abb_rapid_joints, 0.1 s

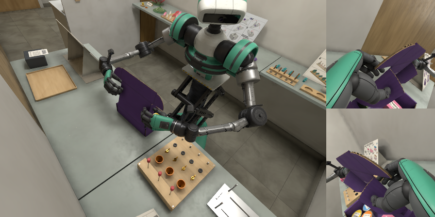R joints 48 37 -30 73 128 -66 -14, 565 -119 996, -35 88 -32, 85 44 28, 34, tips 16 23 124, 21 72 126, 4 72 125, -12 73 121, -28 74 110. L joints 48 49 -45 89 140 -42 -14, 551 87 994, -22 -93 -30, -91 31 -27, 35, tips 16 -22 124, 21 -72 126, 4 -72 125, -12 -72 122, -28 -75 110. Torso joints 238. Base. Camera 903 476 1574, -51 -45 -73, -74 67 11
T_ROB_R: MoveAbsJ [48.3,37.1,-30.2,72.7,127.9,-65.8,-13.5], vmax, fine, tool0;
T_ROB_R: g_MoveTo 34.1;
T_ROB_R: Set_thumb [15.6,22.7,124.3];
T_ROB_R: Set_index [21.2,72.1,125.7];
T_ROB_R: Set_middle [3.7,71.6,125.2];
T_ROB_R: Set_ring [-12.2,72.9,121.5];
T_ROB_R: Set_little [-28.1,74.4,109.5];
T_ROB_L: MoveAbsJ [48.1,48.8,-45.0,88.7,140.1,-41.9,-14.4], vmax, fine, tool0;
T_ROB_L: g_MoveTo 35.0;
T_ROB_L: Set_thumb [15.8,-21.7,124.4];
T_ROB_L: Set_index [21.2,-71.6,125.5];
T_ROB_L: Set_middle [3.7,-71.8,125.2];
T_ROB_L: Set_ring [-12.2,-72.4,121.7];
T_ROB_L: Set_little [-27.6,-74.6,109.5];
Set_torso [238.1];
Set_base [0.0,0.0,0.0];

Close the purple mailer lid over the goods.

T_ROB_R: MoveAbsJ [45.9,37.0,-28.4,74.3,128.5,-66.3,-19.0], vmax, fine, tool0;
T_ROB_R: g_MoveTo 33.1;
T_ROB_R: Set_thumb [15.4,23.3,124.3];
T_ROB_R: Set_index [21.2,71.9,125.7];
T_ROB_R: Set_middle [3.8,71.4,125.0];
T_ROB_R: Set_ring [-12.2,72.8,121.4];
T_ROB_R: Set_little [-28.0,74.3,109.5];
T_ROB_L: MoveAbsJ [45.8,49.1,-43.7,90.2,141.7,-41.9,-21.7], vmax, fine, tool0;
T_ROB_L: g_MoveTo 34.0;
T_ROB_L: Set_thumb [16.6,-22.9,124.4];
T_ROB_L: Set_index [21.3,-71.5,125.7];
T_ROB_L: Set_middle [3.8,-71.5,125.6];
T_ROB_L: Set_ring [-12.2,-72.9,121.7];
T_ROB_L: Set_little [-27.6,-74.4,109.5];
Set_base [0.2,0.0,0.0];
